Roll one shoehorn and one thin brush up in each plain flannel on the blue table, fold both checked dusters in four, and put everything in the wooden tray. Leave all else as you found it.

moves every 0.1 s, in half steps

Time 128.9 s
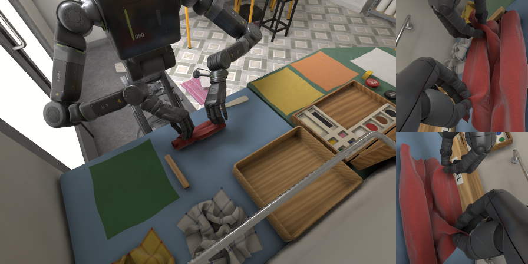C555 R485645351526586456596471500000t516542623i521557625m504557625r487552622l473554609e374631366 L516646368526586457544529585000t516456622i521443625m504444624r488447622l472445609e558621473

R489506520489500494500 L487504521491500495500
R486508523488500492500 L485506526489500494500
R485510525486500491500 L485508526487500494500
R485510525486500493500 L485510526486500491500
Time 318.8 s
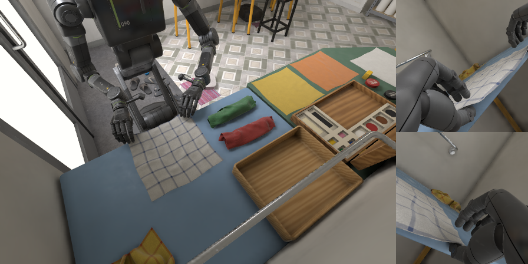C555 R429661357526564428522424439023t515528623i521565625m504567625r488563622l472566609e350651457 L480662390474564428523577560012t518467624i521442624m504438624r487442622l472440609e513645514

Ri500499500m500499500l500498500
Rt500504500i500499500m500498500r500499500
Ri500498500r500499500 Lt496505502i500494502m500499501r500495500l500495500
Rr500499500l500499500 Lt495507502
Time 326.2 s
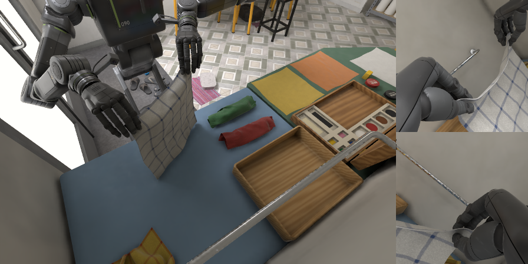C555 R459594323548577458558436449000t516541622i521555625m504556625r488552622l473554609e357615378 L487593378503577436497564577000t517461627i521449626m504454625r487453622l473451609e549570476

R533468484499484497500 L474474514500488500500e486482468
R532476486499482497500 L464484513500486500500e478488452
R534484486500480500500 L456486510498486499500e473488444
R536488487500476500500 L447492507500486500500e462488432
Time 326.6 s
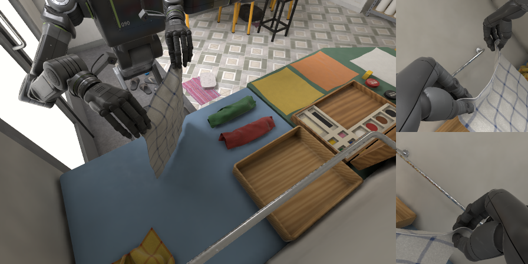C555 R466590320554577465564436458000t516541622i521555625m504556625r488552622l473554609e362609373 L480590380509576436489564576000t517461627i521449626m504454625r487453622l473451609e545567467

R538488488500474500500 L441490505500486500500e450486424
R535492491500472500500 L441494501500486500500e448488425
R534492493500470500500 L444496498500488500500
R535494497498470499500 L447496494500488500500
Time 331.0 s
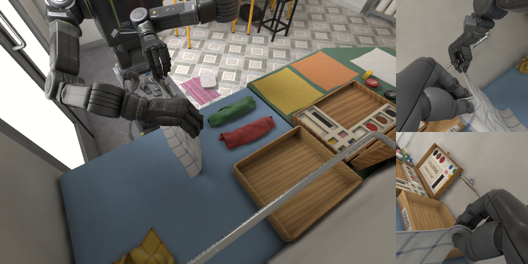C555 R496603330555583497583445495000t516541623i521555625m504556625r488552622l473554609e389603371 L464603382523577440472564571000t517461627i522448626m504454624r487453622l473451609e523571440

R526528517499500502500e511504504 L528528518
R526526517499500502500e514506507 L526526517502500501500
R527528520e518512508 L525526519502500501500
R527528520499500502500 L526528517504500501500
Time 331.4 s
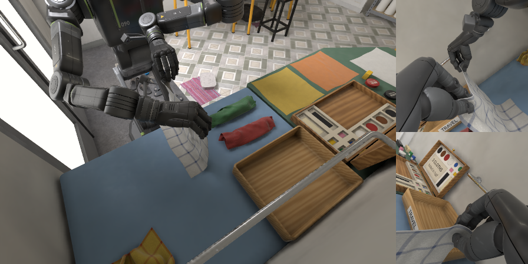C555 R501609332554584497584446495000t516541623i521555625m504556625r488552622l473554609e392605372 L469609385523578441471563572000t517461627i522448626m504454625r487453622l473451609e528574444

R526526517 L526528517
R526526517501500503500 L526528517502500501500
R526528517501500503500 L526528517502500501500
R526528517 L526528517
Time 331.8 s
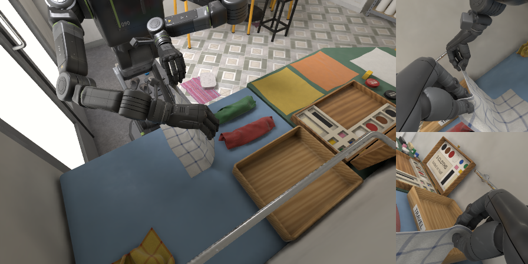C555 R507616336553585497585447495000t516541623i521555625m504556625r488552622l473554609e396607373 L475616389522579443471561574000t517461627i522448626m504454625r487453622l473451609e533577449

R526526517499500502500 L526528517502498501500
R526526517 L526528517502498501500e518510523
R525526519499500502500 L523528519502498501500e518506521
R524528517499500502500 L523526519502498501500
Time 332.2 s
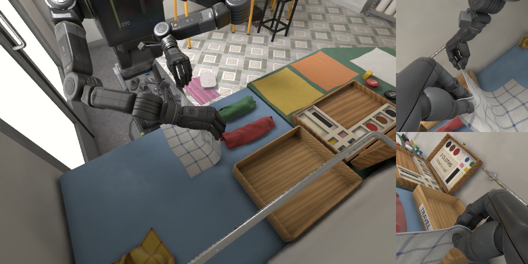C555 R512622340551586497586448495000t516541623i521555625m504556625r488552622l473554609e400609376 L481622393523580444470560574000t517461627i522448626m504454625r487453622l473451609e537580454

R524528517499500502500 L524526517502498501500
R524524517499500502500 L525526515502498501500
R520522515 L521522513502496501500
R515516512 L515516512
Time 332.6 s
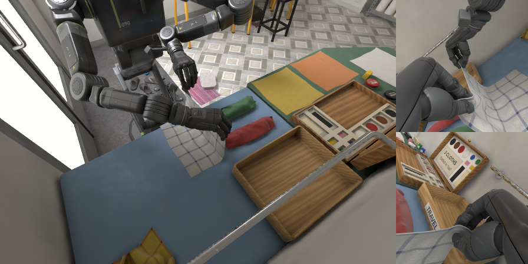C555 R517627342551586497586449495000t516541623i521555625m504556625r488552622l473554609e404610378 L485627395523581445468559574000t517461627i522448626m504454625r487453622l473451609e540582459

R510512508499500502500 L509512510
L504506506
hold
hold
hold
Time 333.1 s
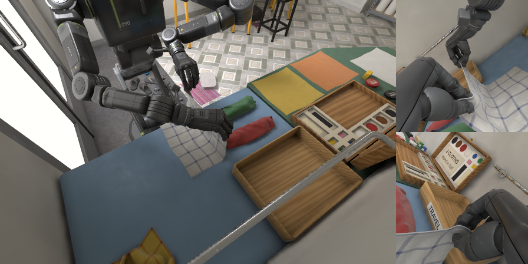C555 R518629343550587497587450495000t516541623i521555625m504556625r488552622l473554609e405611378 L487629396523581446468559574000t517461627i522448626m504454625r487453622l473451609e541584461

R499498502
R499498502
L496498501
hold
hold
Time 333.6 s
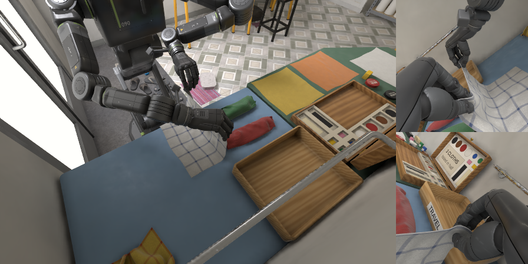C555 R519629343550587497587450495000t516541623i521555625m504556625r488552622l473554609e405611379 L486629396523581446468559574000t517461627i522448626m504454625r487453622l473451609e540584460

hold
R491500495 L491502495e491496489
R484506490501500498500 L484506490500498500500
R478512484501498498500 L478510484
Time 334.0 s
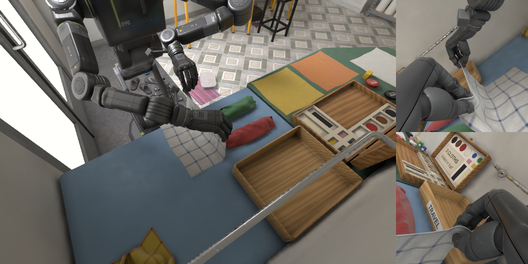C555 R517630342550586497586450495000t516541623i521555625m504556625r488552622l473554609e404611379 L485630395524581446467559574000t517461627i522448626m504454625r487453622l473451609e539584458

R474516483501496498500 L474514483502498501500
R474514483 L474516483500498500500
R474516483499498496500 L474516483500498500500
R474516483 L474516483500498500500
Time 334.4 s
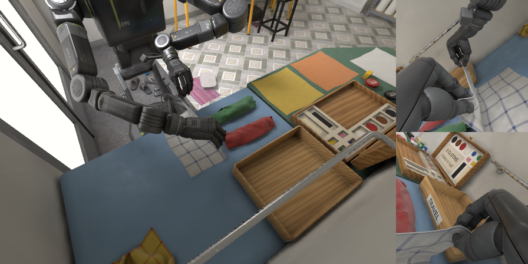C555 R512633338552586498586448497000t516541623i521555625m504556625r488552622l473554609e402613379 L480633391524581447466559574000t517461627i522448626m504454625r487453622l473451609e534588453

R474518483499498497500 L474518483500496500500e472516471
R474518483501498498500 L474520483e470514471
R476520483501498496500 L475520485
R476520483499498496500 L475520485498498499500
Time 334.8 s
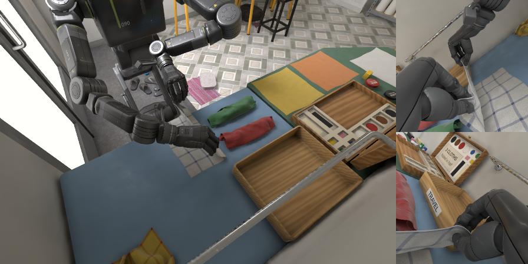C555 R507638334554584499584446498000t516541623i521555625m504556625r488552622l473554609e400615379 L475638387525581447465559573000t517461627i522448626m504454625r487453622l473451609e528591447

R477522486499498496500 L475520485
R477522486 L477522486498498499500
R477522486499500496500 L477522486498498499500
R477522486499500496500 L477522486496498499500e474532491
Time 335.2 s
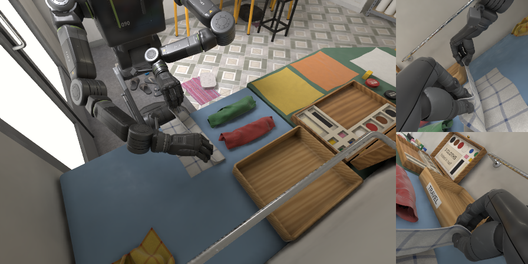C555 R503643331556583499583444499000t516541623i521555625m504556625r488552622l473554609e399618380 L471643383527580447464560572000t517461627i522448626m504454625r487453622l473451609e522597444

R477524488499500496500 L477522488e475542498
R479524488499498496500 L479524488498498499500e475540500
R479524488 L480526489498498499500e476540502
R480522489499500497500 L480524489496498499500e477544507
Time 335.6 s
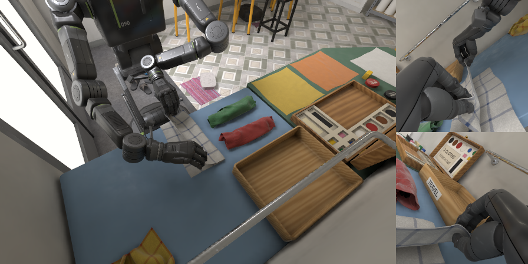C555 R499648328558581500581441499000t516541623i521555625m504556625r488552622l473554609e398619381 L467647380528579446463561570000t517461627i522448626m504454625r487453622l473451609e517605443

R480526489499500497500 L480526491e477550511
R480526489501500496500 L480526491496500499500e476552513
R482526492 L480526489496500499500e476548515
R482524492499500497500 L484526492496498499500e476540513
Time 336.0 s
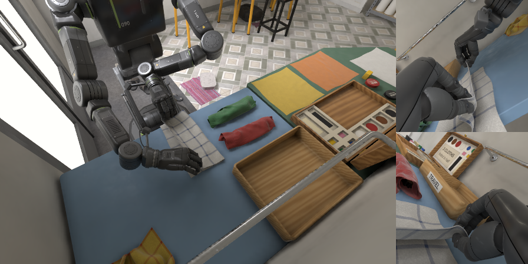C555 R494654325560580500580440499000t516541622i521555625m504556625r488552622l473554609e399620382 L462654377529578445464563569000t517461627i522448626m504454624r487453622l473451609e512615446

R484520492 L486522493e478532509
R489518496 L489518496498500499500
R492512497500500500500 L492512497498500499500
hold
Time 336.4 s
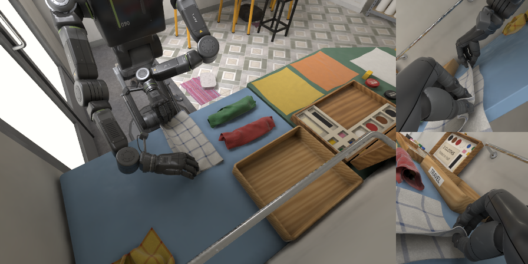C555 R492658323561579499579439500000t516541622i521555625m504556625r488552622l473554609e400619382 L460658376531577444463564568000t517461627i522448626m504454624r487453622l473451609e508620447

hold
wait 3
L499498502
R501496503t500504499i499497499m500499500r500502500l499501500 L500498500t499489497i499506498m500499500r500498500l499498500
R506494502t499496500i500504500m500505500r500508500l499506500 L503496499t498499499i500495501m499491502r500492500l498492501
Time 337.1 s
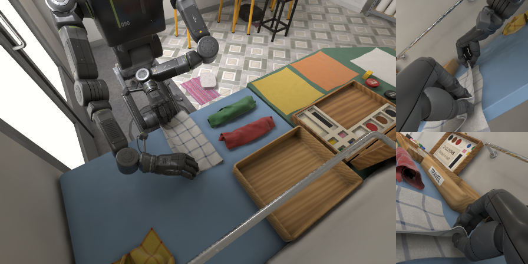C555 R492659323561579500579439500000t516541623i521555625m504556625r488552622l473554609e400619382 L459659376531577444463564567000t517461627i521448626m504454624r487452622l473451609e508620447

R508494503t499488502i500511501m500510501r500511500l499514500 L503494497t498510499i500487501m500485501r499482500l498481501
R508492503t499485502i500513501m500511501r500514500l500514500 L504492495t499513498i500484500m500482501r500484500l500480500
R508494503r500509500 L504492495t500514498i500485498m500488499r501491499
R508494503i500504500m500504500r500507500l501505500 L504492495t500508499i500492499m500491500r501493500
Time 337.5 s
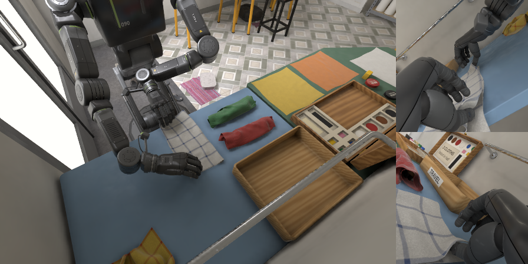C555 R493658323561579500579439500024t515528624i521567626m504567626r488566622l472568609e402618381 L460658374531577444463564567022t515472625i521435626m504436625r487436621l471431610e508619446

R506494502t500497500 Li500497499l501498499
L502496501
hold
hold
Lt500499500
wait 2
L501498503
hold
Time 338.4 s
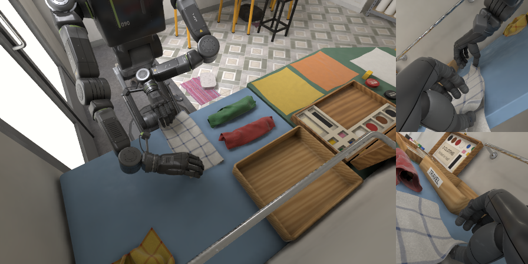C555 R494657323561579500579439500028t515525624i521568625m504569625r488569622l473570610e403617381 L461657374531577444463564567028t515475625i521432625m504432625r488431622l472429609e509619446

L501498503
hold
L501498503
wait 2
R494498500 L493498502
R485496495 L486498504
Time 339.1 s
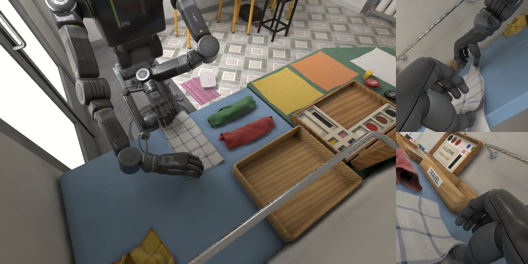C555 R493657322561579500579439500028t515525624i521568625m504569625r488569622l473570610e402617381 L460657374530577444463564567028t515474625i521432625m504432625r488431622l472429609e509619446

R478496490 L478498507
R475496487501500498500 L476498509
R475496487 L475498511
R476494490 L478498514
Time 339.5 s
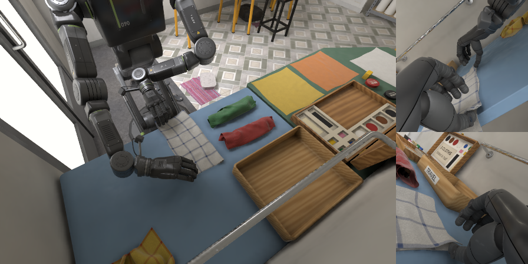C555 R488657319562579500579438499028t515525624i521568625m504569625r488569622l473570610e401616380 L455657375531577444463564567028t515474625i521432625m504432625r488431622l472429609e505621445

R475490492 L477496518e485520507
R475484493 L481492519e485524512
R479482495 L483490518e487520513
R482480498 L486490516e490516509
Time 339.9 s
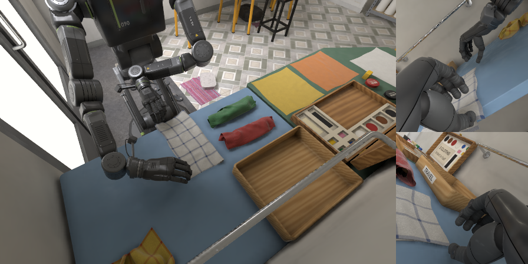C555 R483654317562579500579438499028t515525624i521568625m504569625r488569622l473570610e397617379 L451656378531577444463564567028t515474625i521432625m504432625r488431622l472429609e502625447

R485480499 L488492515e492516510
R489486501 L494494513e494516511
L497494508e496508507
hold
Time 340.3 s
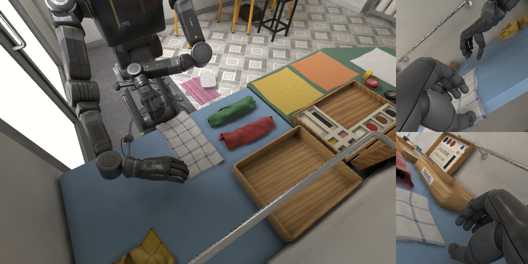C555 R481652317562579500579438499028t515525624i521568625m504569625r488569622l473570610e394617379 L450655380530577444463564567028t515474625i521432625m504432625r488431622l472429609e501627449

hold
hold
hold
R488490511500504500500t500495500i500505500m500505500r500505500l500506500 L506498513498502499500t500505500i500495500m500495500r500494500l500495500e509512516
R476482521500508500500t500489500i500511500m500511500r500511500l500511500 L515500524496506499500t500511500i500489500m500489500r500489500l500491500e522522533
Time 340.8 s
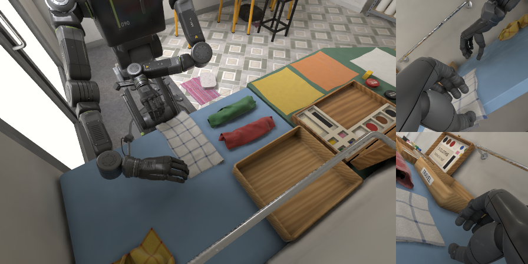C555 R481652317562579499579438498030t515525624i521569625m504569625r488570622l473571610e392619379 L450655381530576443464564567029t515475625i521431625m504431625r488430622l472428609e501628450

R461476533498510499500l500511500e411546520 L524502536496508499500e534526548
R457472540499510497500e406536523 L529502539494510498500l500494500e541522554
R457474545499512496500 L533504539495512496500l500497500e545520560
R461476546499512496500 L534504535495512496500e545514560
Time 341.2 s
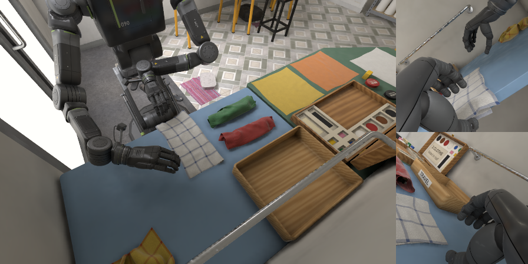C555 R472647324562578494578437492050t515515624i521579625m504579625r487580622l473582610e372627384 L455656388528574439470567568049t515485625i521421625m504421625r488421622l472419609e509633461

R464482549499512497500 L534506531494512498500
R464486551501512498500 L535508529494512500500
R467494554501512496500 L535508527494514498500
R470496557499514496500 L538508526492514497500
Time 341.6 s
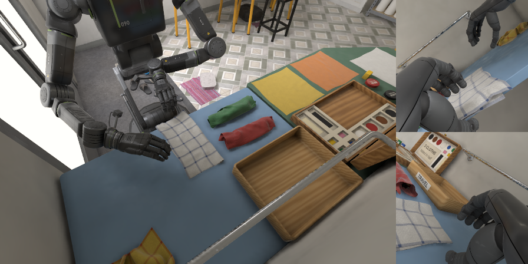C555 R464645334563577488575436485050t515514624i521579625m504579625r487580622l473582610e357630390 L462658394523571434477570568050t515485625i521421625m504421625r488421622l472418609e519632471

R472500562499514496500 L539510522492514497500
R472500564499514496500 L540512520494514500500e548474533
R474502565498516495500 L539512516494514500500e545470528
R475502567498516495500 L541516510494514498500
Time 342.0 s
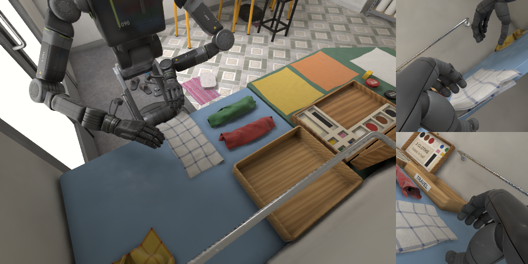C555 R458645346564575480571433478050t515514624i521579625m504579625r488580622l473582610e343631398 L470660397516568428485574566050t515485625i521421625m504421625r488421622l472418609e529627478

R479502569498516495500 L540516505494514498500
R479506567499516496500 L537514502496514501500
R480508563499514496500 L529512502496512501500
R482510559498514495500 L521510501496508499500
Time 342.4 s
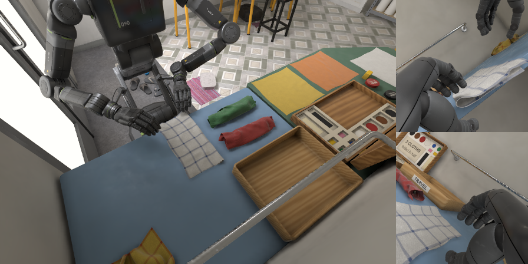C555 R453646360564572472566430471050t515514624i521579625m504579625r488580622l473582610e339641416 L477663398510565425492576564050t515485625i521421625m504421625r488421622l472418609e536622484

R486510552497514497500 L513506500498504499500
R489512549497512497500 L505502498
R495516545498510495500
R498526542498510495500 L499500497
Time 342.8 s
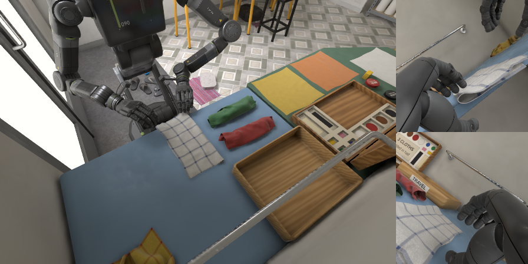C555 R450649370563569465560428467050t515514624i521579625m504579625r488580622l473582610e341647435 L478664398508564424493577564050t515485625i521421625m504421625r488421622l472418609e536621485

R505538542498508495500 L501502498
R509546541498508495500 L501502498
R511550536497506497500 L501502498
R513548530497506497500
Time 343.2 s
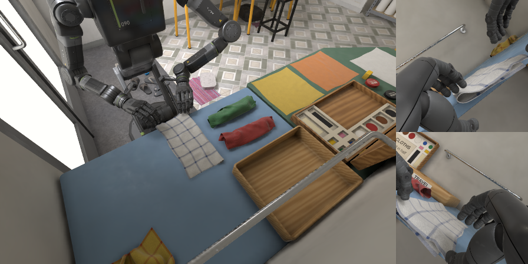C555 R451656377564566460556425465050t515514624i521579625m504579625r488580622l473582610e343649449 L478664397509564424493577564050t515485625i521421625m504421625r488421622l472418609e536621485

R511540523497504497500 L501500498
R509530516499502497500 L501500498
R506516508
hold
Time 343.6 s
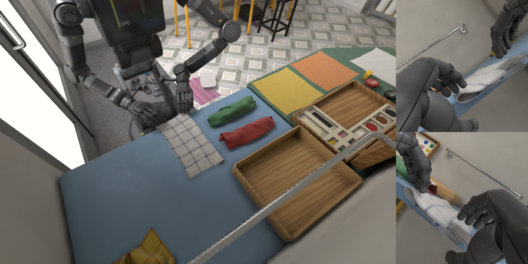C555 R453664382564564458554423465050t515514624i521579625m504579625r488580622l473582610e345650453 L479665397509564424493577564050t515485625i521421625m504421625r488421622l472418609e536621485

hold
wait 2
R499500497 L501500498
R499500496 L499500496
L499500496
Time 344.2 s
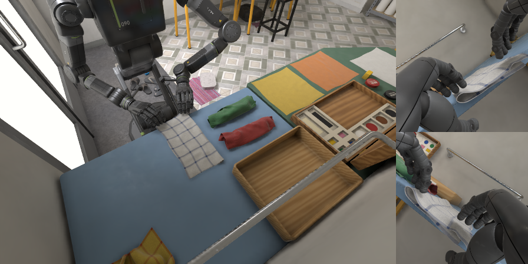C555 R453664382564564458554424465050t515514624i521579625m504579625r488580622l473582610e345650452 L478665397509564424493577564050t515485625i521421625m504421625r488421622l472418609e536621485

R501500496
R501500498
hold
hold
R505502498t500497500i500503500m500503500r500503500l500503500 L501498496
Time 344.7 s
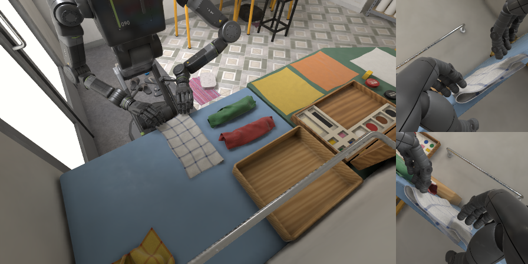C555 R454664381564564458554424465050t515514624i521579625m504579625r488580622l473582610e345650452 L478665397509564424493577564050t515485625i521421625m504421625r488421622l472418609e536621484

R510504495 L503494491
R518504491 L505492487
R521504488 L505492485
R522504486 L506494483e501492485
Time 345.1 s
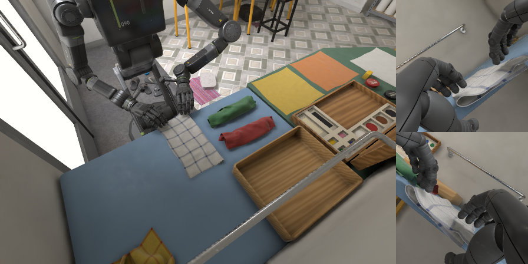C555 R456665380564564458554423465055t515512624i521582625m504582625r487583622l473585610e348651451 L479664395508564424493577564050t515485625i521421625m504421625r488421622l472418609e536621484

R522502486 L504494482
R522500484 L505496480
R521498482 L505498480
R518498483 L505498480
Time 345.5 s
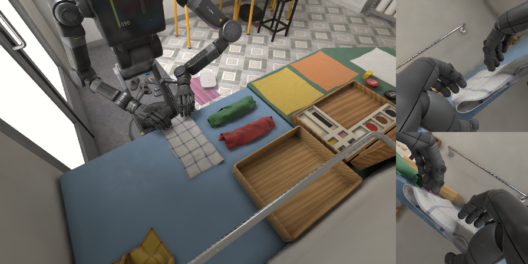C555 R461666377564564458554423465056t515512624i521582625m504582625r487583622l473585610e353653448 L480663391509564424493577564050t515485625i521421625m504421625r488421622l472418609e536619481

R513498487 L503498480
R506488494 L502498482
R503478497 L503498486
R501474498 L503494492
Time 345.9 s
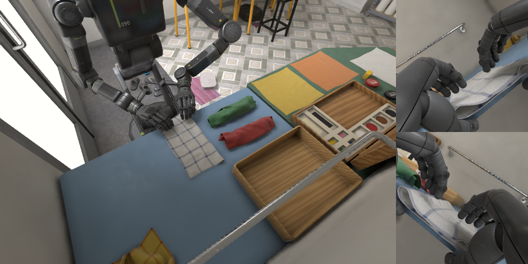C555 R463664375564565458554424465056t515511624i521582625m504582625r487583622l473585610e355654447 L481663387508564424493577564050t515485625i521421625m504421625r488421622l472418609e536619479

R501478498 L501488496
R501482498 L501486498
R501486498t500503500 L501490498
L501494498
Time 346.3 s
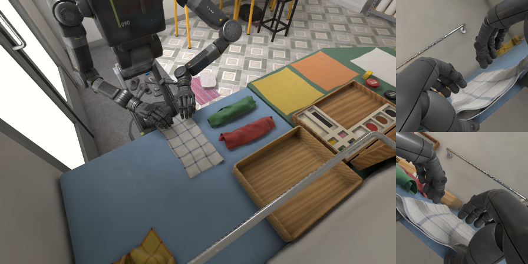C555 R463660375564565458554424464058t516509624i521582625m504582625r487583622l473585610e356654448 L481661387508564424493577564051t516487625i521421625m504421625r488421622l472418609e536619479

Rt499504500
Lt499498499
Lt499497499
Rt499505500
R500500500t499501500i500494500m500494500r500494500l500496500 L500500500t499499500i500505500m500505500r500505500l500506500
R497502501i500489500m500489500r500489500l500491500 L501500503i500510500
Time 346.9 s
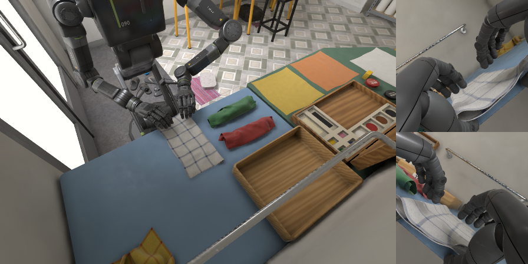C555 R463660375564565458554424464055t516510624i521579626m504580625r487580622l473583610e356654448 L481661387509564424493577564049t515487624i521423625m504423625r488423622l472421609e536618479

R495502502i500488500m500488500r500488500l499490500 L501500504i500505500m500505500r500505500l500506500
R495504502t500507500i500500499m500501500r500496500l499495499 L501502504i500504500m500505500r500505500l500505500
R494504504t500513499i500500499m500502499r500498500l500496500 L499502504t500498500i499500500m500501500r500506500l500506500
R494504504t501514498i500500499m500502499r500499500l500497500 L499502504t501494500i500503500m500501500r500506500
